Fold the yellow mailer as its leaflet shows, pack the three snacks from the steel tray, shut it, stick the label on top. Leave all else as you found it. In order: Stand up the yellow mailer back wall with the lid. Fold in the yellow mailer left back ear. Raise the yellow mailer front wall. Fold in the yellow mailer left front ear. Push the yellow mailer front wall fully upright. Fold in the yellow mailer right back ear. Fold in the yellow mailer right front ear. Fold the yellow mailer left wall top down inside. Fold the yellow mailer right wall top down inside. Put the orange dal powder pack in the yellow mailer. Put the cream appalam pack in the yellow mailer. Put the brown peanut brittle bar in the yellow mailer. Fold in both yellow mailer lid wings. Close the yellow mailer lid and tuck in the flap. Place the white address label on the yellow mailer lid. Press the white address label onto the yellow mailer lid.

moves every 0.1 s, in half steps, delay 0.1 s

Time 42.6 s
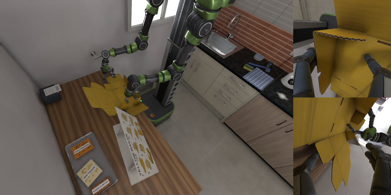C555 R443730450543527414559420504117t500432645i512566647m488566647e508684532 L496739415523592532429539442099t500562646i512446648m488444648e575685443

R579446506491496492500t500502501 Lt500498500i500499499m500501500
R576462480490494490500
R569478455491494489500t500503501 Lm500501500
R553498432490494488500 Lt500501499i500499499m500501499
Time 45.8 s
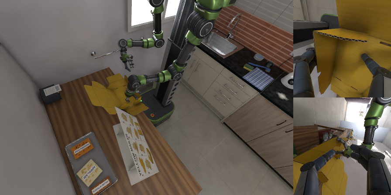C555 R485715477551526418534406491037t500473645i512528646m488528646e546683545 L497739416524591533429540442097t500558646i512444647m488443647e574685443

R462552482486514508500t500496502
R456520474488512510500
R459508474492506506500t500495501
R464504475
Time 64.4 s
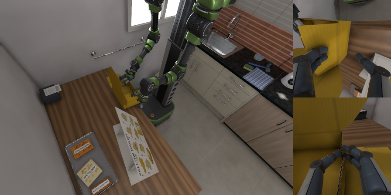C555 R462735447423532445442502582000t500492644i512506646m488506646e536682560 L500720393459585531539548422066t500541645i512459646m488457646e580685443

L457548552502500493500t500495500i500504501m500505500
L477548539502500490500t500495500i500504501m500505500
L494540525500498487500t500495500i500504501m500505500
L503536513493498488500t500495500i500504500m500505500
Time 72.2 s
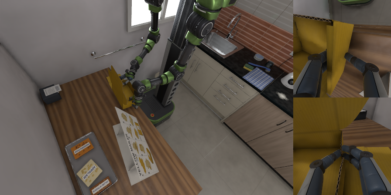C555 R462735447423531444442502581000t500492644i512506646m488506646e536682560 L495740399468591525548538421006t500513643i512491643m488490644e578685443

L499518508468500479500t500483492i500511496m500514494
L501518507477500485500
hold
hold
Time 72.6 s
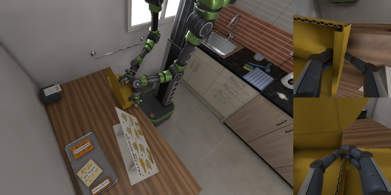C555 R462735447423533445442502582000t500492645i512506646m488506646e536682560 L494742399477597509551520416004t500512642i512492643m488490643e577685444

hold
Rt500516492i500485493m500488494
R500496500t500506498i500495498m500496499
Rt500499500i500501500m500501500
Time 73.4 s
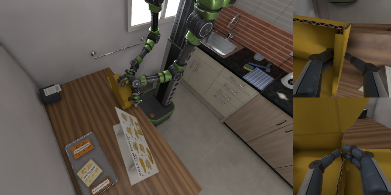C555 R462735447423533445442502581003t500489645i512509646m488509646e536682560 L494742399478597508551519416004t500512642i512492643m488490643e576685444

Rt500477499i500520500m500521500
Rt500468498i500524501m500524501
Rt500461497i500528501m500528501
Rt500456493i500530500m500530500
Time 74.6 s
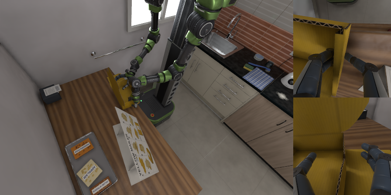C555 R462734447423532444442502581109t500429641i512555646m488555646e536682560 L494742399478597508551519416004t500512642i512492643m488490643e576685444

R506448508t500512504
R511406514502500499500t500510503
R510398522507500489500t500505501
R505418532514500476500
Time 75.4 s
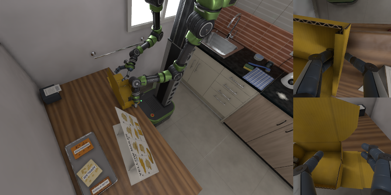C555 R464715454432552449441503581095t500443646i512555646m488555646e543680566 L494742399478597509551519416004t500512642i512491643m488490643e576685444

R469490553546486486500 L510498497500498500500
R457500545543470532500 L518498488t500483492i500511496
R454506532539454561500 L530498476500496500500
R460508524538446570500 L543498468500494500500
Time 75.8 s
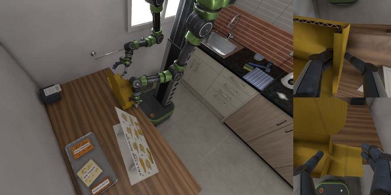C555 R458714463438567458434486574095t500443646i512555646m488555646e544681558 L496742398478597509552519416004t500512642i512491644m488490644e577685444

R469508519538440570500 L550500460500494500500
R477510516538436567500 L555500456500494500500
R488514514537434562500 L552500456499494498500
R497520512539430558500 L546498461497494500500
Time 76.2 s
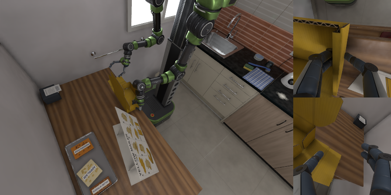C555 R452715466431550447428444541095t500443646i512555646m488555646e545681557 L504742391478597509554520418004t500512643i512491644m488490644e580685445

R510528515540428553500 L537500470497494500500
R519532518540424550500 L528500480
R529538523541422544500 Lt500482492i500512495m500514495
R538544526540418540500
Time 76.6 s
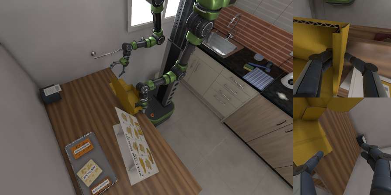C555 R454720468443544430443418495095t500443646i512555646m488555646e547681555 L510742386478597507557519420004t500512643i512491644m488490644e583686446

R546550532539416533500
R553554540538414528500 Lt500482491i500513495m500515494
R560556549539412523500
R566558560538410518500
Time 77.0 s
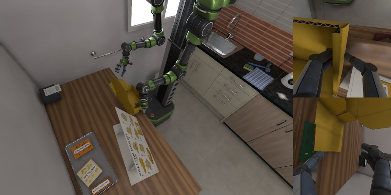C555 R462729473472552419473415454095t500443646i512555646m488555646e548681553 L510742386478597507557519420004t500511643i512491644m488490644e583686446

R572556570536408512500
R569550570531416506500
R549532551521444501500
hold
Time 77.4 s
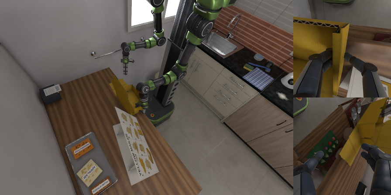C555 R474739485509567426509426434095t500443646i512555646m488555646e549681551 L510742386478597507557519420004t500511643i512491645m488490644e583686446

R508502507504492499500
hold
hold
L502498499t500488494i500509496m500510496
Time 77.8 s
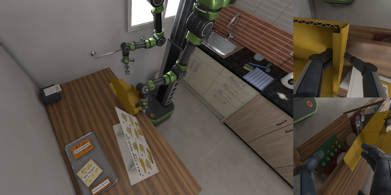C555 R476740487514569429513428432095t500443646i512555646m488555646e549681550 L510742386478597507557519420004t500511643i512491645m488490644e583686446

L502496499t500497499i500502499m500502499
L502494499t500501500i500499500m500499500
L501492502t500502500i500498500m500498500
L501492502t500503500i500497500m500497500
L501486502501500502500t500505500i500494500m500494500
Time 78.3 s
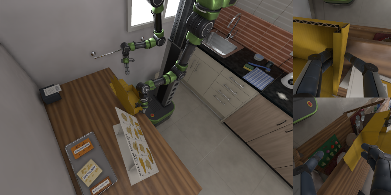C555 R476740486514569429513428432095t500443646i512555646m488555646e549681550 L510741386478597507557519420008t500514644i512489645m488488645e583686446

L498454501499502508500t500507501i500493501m500493501
L496416501497504515500i500493501m500494501
L491390505495506522500t500504501i500495501m500496501
L484388513496506524500t500502501i500497501m500497501
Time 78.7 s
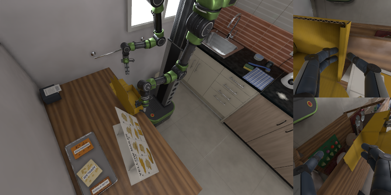C555 R476740486514569429513428432095t500443646i512555646m488555646e549681551 L509732386473596506555521419022t500520644i512482646m488482646e584686446

L464418539499504521500i500498501
R501508502 L443450566505504516500
R496550498496502501500 L428480586509504511500
R490598498492502499500 L425498589510504510500
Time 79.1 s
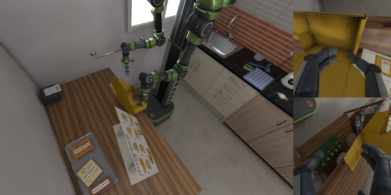C555 R476740487514569429513428432095t500443646i512555646m488555646e549681550 L502719393462592507550527418025t500522645i512479647m488479646e585686447

R493638495485504497500 L443536569511504504500
R495646491480506498500 L465576543512502498500
R477616468482506499500 L485606517512502493500
R455576447487506500500 L495614504509500492500
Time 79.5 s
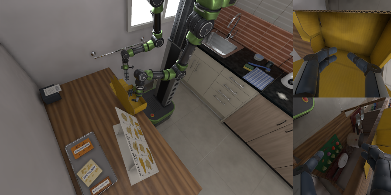C555 R474762485513562423510422439095t500443646i512555646m488555646e545683547 L493726404461591513548532419025t500522645i512479647m488479646e583686447

R453534451 L500594500505500493500
R473514473497502500500 L503568500502500496500
R494502492 L501546502
R501492502 L504536502
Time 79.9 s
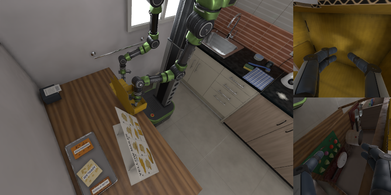C555 R468769477512558420509419442095t500443646i512555646m488555646e534685543 L492742404465592516549533420025t500522645i512479647m488479646e581685446

R503464503 L504524502
R500434503
R496410501499500498500 Lt500505502
R496400498497498500500 Lt500506503
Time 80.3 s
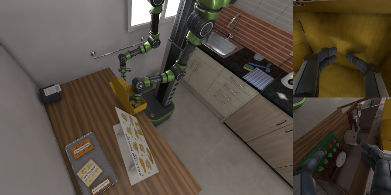C555 R468762478512558420509419442095t500443646i512555646m488555646e536685544 L492744403464592515549533419021t500517643i512479647m488479646e581685446

R497400493501492502500 Lt500508504
R499400483505482506500 Lt500509504
R500402472510474510500 Lt500510504
R501406466514468512500m500501500 Lt500510504
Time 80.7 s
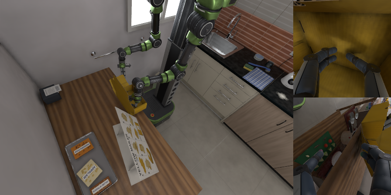C555 R468746476515560422514420442095t500443646i512555646m488555647e539684546 L492744403464592515549532419021t500518644i512479647m488479646e581685446

R502434473512476508500 Lt500511505
R500464484507486505500 Lt500512505
Lt500513505
R499498498
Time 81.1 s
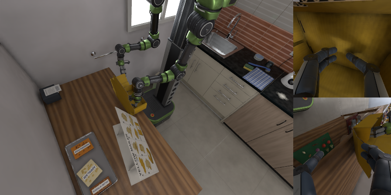C555 R468735473522566428526425439094t500443646i512555647m488555647e535685545 L492743403464592515549532419022t500518645i512479647m488479646e581685446

Lt500514504
Ri500501500 Lt500515504
hold
R497500497 Lt500516504
R496502498i500502500
Rm500501500 Lt500517504
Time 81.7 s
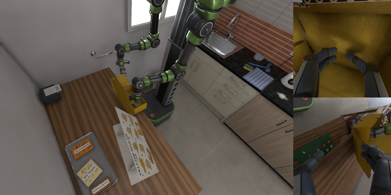C555 R468735473522566428526425440094t500443646i512555647m488555647e535685545 L492743403464592515549532419022t500519645i512479647m488479646e581685446

R497502497500500500500 Lt500517504
R497500497 Lt500518504
hold
Lt500518503
R501488482504494505500t500505500i500496500m500495500 Lt500519503
R502464455509482511500
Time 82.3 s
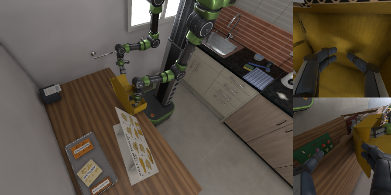C555 R468735473522565428526425440095t500443646i512555647m488556647e535685545 L492743404464592515549532419024t500520645i512479647m488479646e581685446

R502444429513470520500t500505500i500495500m500495500 Lt500519504
R504432412516464523500t500505500i500495500m500495500
R506438405517470525500t500505500i500495500m500495500 Lt500519504
R508448401517482525500t500505500i500495500m500495500
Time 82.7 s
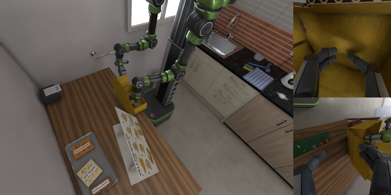C555 R468727462525573437544433441082t500450645i512549647m488550647e528685543 L492743404464592515549532419024t500521645i512479647m488479646e581685446

R510460397517492525500t500505500i500495500m500495500
R511466396518498526500t500505500i500495500m500495500
R516480395518500522500t500505500i500495500m500495500 Lt500520504
R524498399515500516500t500505500i500495500m500495500
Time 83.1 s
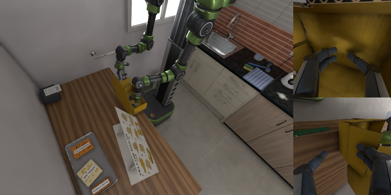C555 R469720445517583446557447437070t500456645i512542647m488543646e519685533 L492743404464592515549532419024t500521645i512479647m488479646e581685446

R531524408512502508500t500505500i500495500m500495500
R536546420507500499500t500505500i500495500m500495500
R532558441509502495500t500505500i500495500m500495500 Lt500521504
R523560468516502497500t500505500i500496501m500495500
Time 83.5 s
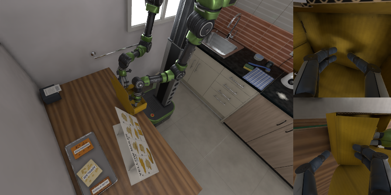C555 R474724430513587452559454433057t500461645i512533646m488538647e515684522 L492743404464592515549532419025t500521645i512479647m488479646e581685446

R514554489520504502500t500505500i500496501m500495500
R507548499521504507500t500505500i500496501m500495500
R501542502518502509500t500505500i500501500m500495500 Lt500522504
R498536501516502510500t500505500m500495500
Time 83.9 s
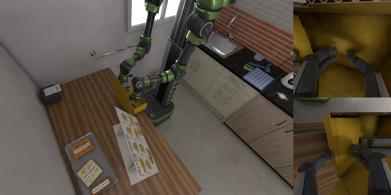C555 R477733428511591461558462428047t500467646i512529647m488532647e514683516 L492743404464592515549532419024t500521645i512479647m488479646e581685446

R497532503513502510500t500499500m500495500
R497528503512502508500t500499500m500495500
R495524504511502507500t500505499i500496500 Lt500522504
R497518503511502507500t500507498i500495499m500497499
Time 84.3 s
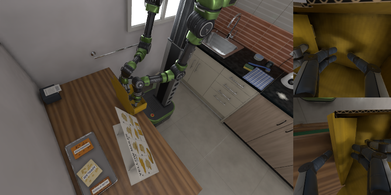C555 R476738429506595468559471425045t500468646i512532646m488528647e514682514 L492743404464592515549532419025t500521645i512479647m488479646e581685446

R495514504508502507500m500497499 Lt500523504
R495510504508502507500t500505499i500495499m500496499
R494506505t500504500m500496500
R494502505505500503500t500505500i500495500m500495500
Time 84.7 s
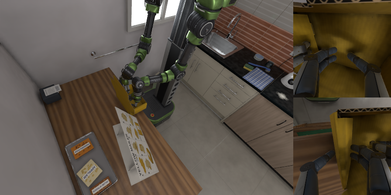C555 R476740430502596473559477423035t500475644i512528646m488526646e514681512 L492743404464592515549532419025t500521645i512479647m488479646e581685446

R495500507504500502500t500505499i500494499m500494499
R495500507504500502500t500506499i500493500m500493499 Lt500524504
R494498505t500506499i500493499m500492499
R494498505503500503500t500506499i500492499m500491498
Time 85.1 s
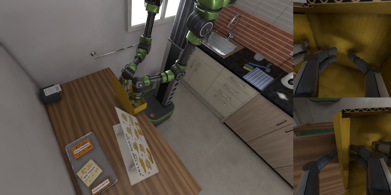C555 R475740431501597475559479422025t500481643i512525646m488523646e514681512 L492743404464592515549533419025t500521645i512479647m488479646e581685446

R494498505t500506499i500491498m500491498
R494498505t500506498i500490498m500489497
R495496504499502498500t500507498i500489497m500488497
R494496505492502493500t500507498i500488497m500487497
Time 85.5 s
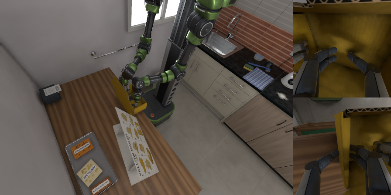C555 R475740431500597475560480422020t500486643i512523646m488522646e514681512 L492743404464592515549533419025t500521645i512479647m488479646e581685446

R494494505486502488500i500487496m500486496
R492492506482500487500t500508497i500486496m500485495
R493490508479500486500t500509496i500485495m500484494 Lt500525504
R492490506479500486500t500510496i500484495m500483494
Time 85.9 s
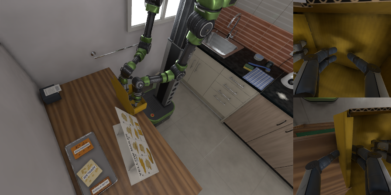C555 R474740431506595468558471424018t500486643i512522647m488521647e514682515 L492743404464592515549533419024t500521645i512479647m488479646e581685446

R493488508479500486500t500511496m500482494
R493488508479500486500t500512495i500484494m500482493
R493488508483500488500i500483494m500481493
R494488505t500513494
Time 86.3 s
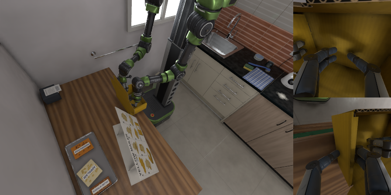C555 R474739432513590458555458428017t500487643i512521647m488521647e514683519 L492743404464592516549533419024t500521645i512479647m488479646e581685446

Rt500514494i500482493m500480492 Lt500526504
Rt500514493i500482493m500479492
Rt500515492i500481492m500479491
Rt500516492m500479491
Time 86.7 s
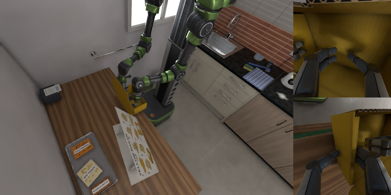C555 R474739432515588456554455429016t500487643i512520647m488519647e514684521 L492743404464592516549533419024t500521645i512479647m488479646e581685446

R495490504497502500500t500516492m500480491
Rt500517492i500482493m500479491 Lt500526504
hold
hold
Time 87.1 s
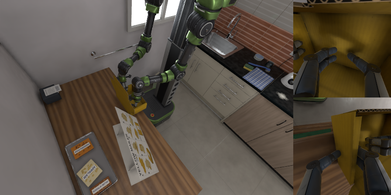C555 R474739432515588455554454429008t500490642i512515645m488515646e514684521 L492743404464592515549533419025t500521645i512479647m488479646e581685446

Rt500516493i500488495 Lt500526503
hold
Ri500487495
R497494500503500503500m500483492 Lt500526503
R499502498510500510500
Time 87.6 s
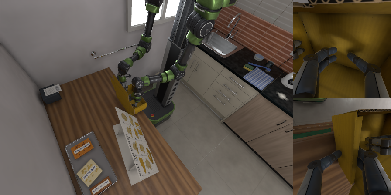C555 R474739432515588455554454429005t500491642i512513645m488513646e514684521 L492743404464592515549532419025t500522646i512479647m488479646e581685446

R502508496520500515500 Lt500526503
R502514496525500518500
R502520493528500519500 Lt500526503
R502526493528500519500
